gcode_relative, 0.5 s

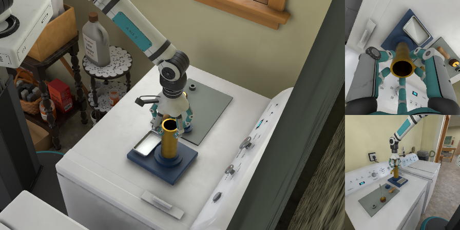R 681 -164 190, 0 0 -100, 58 81 0, 63, tips 0 -39 147, 37 -12 147, 23 32 147, -23 32 147, -37 -12 147. Base. Camera 791 -1041 1190, -8 68 -73, 98 17 5

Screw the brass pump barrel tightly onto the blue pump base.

G91 G1 X-0.1 Y0.0 Z-0.1 A0.2 B0.1 C55.6 S62.1
